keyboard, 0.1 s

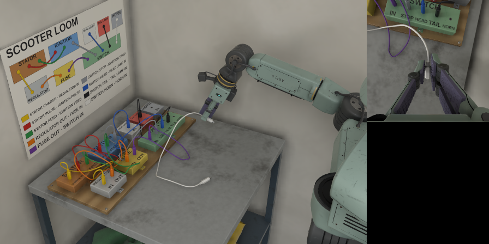R 68 779 1212, -38 91 16, 28 -5 96, 10. Base. Camera 892, -1 56 83, 100 1 0

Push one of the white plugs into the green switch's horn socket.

> a14 r7 w13 i1 e1 j4 x10
